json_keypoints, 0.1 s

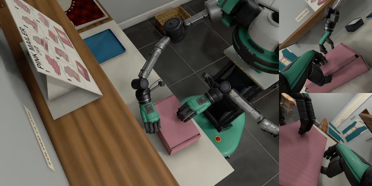R 601 -18 870, 8 20 -98, 13 97 21, 31, tips 15 23 124, 21 69 125, 4 70 125, -13 70 122, -28 72 109. L 448 18 895, 41 -5 -91, -91 10 -41, 44, tips 15 -17 124, 21 -76 125, 4 -76 125, -13 -77 122, -27 -79 110. Base. Camera 893 297 1884, -28 -43 -86, -84 54 1
{"right": {"points": [591.1, -42.7, 986.9, 597.3, -43.3, 864.4, 603.8, 6.3, 875.2], "thumb": [15.0, 23.5, 124.2], "index": [21.2, 69.4, 125.2], "middle": [4.3, 70.0, 125.0], "ring": [-12.7, 70.5, 121.8], "little": [-27.7, 72.4, 109.1]}, "left": {"points": [399.3, 23.2, 1004.6, 419.2, 20.8, 882.1, 477.3, 14.7, 908.4], "thumb": [15.2, -17.0, 124.1], "index": [21.0, -75.9, 125.4], "middle": [3.8, -76.2, 125.5], "ring": [-12.8, -76.7, 121.6], "little": [-27.2, -78.8, 109.6]}, "base": [0.0, 0.0, 0.000]}

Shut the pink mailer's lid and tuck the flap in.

{"right": {"points": [591.7, -42.6, 986.8, 597.6, -43.1, 864.2, 604.2, 6.6, 875.1], "thumb": [15.0, 23.6, 124.2], "middle": [4.3, 69.3, 124.9], "ring": [-13.0, 70.5, 122.0], "little": [-27.8, 72.5, 109.1]}, "left": {"points": [404.8, 22.8, 1003.5, 424.5, 20.4, 880.9, 482.4, 14.3, 906.9], "thumb": [14.9, -17.9, 124.1], "index": [21.1, -76.6, 125.5], "middle": [3.7, -76.0, 125.5], "ring": [-12.7, -76.8, 121.6], "little": [-27.2, -78.9, 109.6]}, "base": [0.0, -0.1, 0.000]}
